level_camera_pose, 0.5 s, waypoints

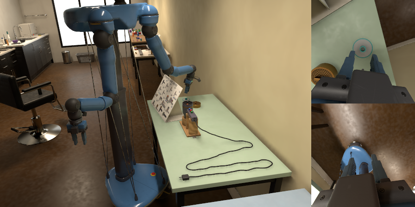R -450 698 1119, 0 100 0, -100 0 3, 40. L 253 798 2091, -20 98 7, 37 0 93, 40. Base. Camera 886, -2 40 92, 100 5 0
R387674530500600500400500503040 L563699773480598507537500593040 B500500500

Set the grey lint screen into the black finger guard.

R388674530 L562714773480598504521500598040
